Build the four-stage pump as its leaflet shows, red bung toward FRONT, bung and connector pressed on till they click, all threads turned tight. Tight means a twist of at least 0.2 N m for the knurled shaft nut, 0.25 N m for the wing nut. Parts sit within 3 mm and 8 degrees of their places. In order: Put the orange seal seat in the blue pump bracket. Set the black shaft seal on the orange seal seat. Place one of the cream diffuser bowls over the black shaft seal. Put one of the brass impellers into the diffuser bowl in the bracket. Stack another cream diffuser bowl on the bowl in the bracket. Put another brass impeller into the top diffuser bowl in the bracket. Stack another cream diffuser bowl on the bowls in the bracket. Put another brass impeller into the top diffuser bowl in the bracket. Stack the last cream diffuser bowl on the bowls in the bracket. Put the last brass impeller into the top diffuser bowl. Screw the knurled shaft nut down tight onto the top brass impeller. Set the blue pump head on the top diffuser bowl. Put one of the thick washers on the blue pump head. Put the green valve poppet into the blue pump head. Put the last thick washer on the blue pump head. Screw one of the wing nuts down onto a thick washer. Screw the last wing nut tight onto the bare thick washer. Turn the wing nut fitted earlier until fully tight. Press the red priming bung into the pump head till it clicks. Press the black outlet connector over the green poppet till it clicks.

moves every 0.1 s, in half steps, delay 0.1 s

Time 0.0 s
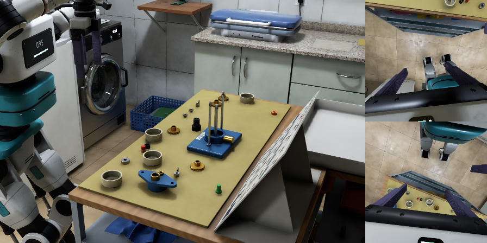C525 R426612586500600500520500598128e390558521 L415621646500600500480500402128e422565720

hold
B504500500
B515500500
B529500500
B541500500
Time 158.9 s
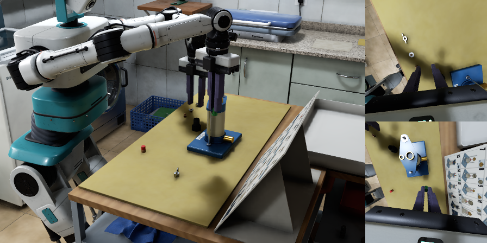C525 R525628551500600500573500431011e456575527 L514661632500600500581500441036e491594703

R497482536500482500500
R500492518502488500500
hold
hold
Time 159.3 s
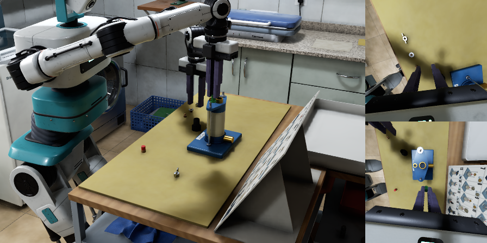C525 R525623560500600500581500442011e457573533 L514661632500600500581500441036e491594703

B500500501
B500500511
B500500528
R502500504 L500500502 B500500541
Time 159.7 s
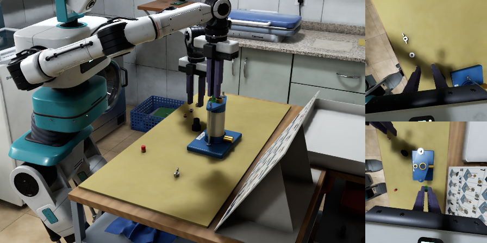C525 R525623560500600500582500442011e458573534 L514661632500600500581500441036e490594705

L500500504 B500500544
B500500535
B500500518
R500500496 L500500496
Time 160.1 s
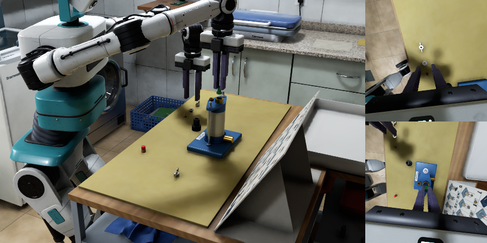C525 R531623579500600500588500453011e467573543 L510661649500600500588500453036e478594716

R500500496
hold
hold
R498514500 L500514500
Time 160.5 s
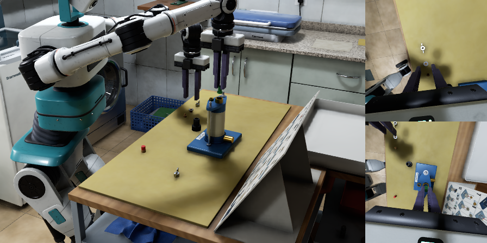C525 R532623579500600500589500454011e467573543 L510661649500600500588500453036e477594716

R498526500 L500530500
R500528498 L500540502
R500524500 L502542502
R498520500 L500536500
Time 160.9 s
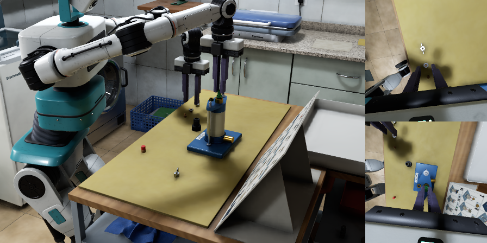C525 R531628579500600500589500454011e468574541 L510667649500600500588500453036e477597716

R500518500 L500526500
R500510500 L500516500
L500508500
hold
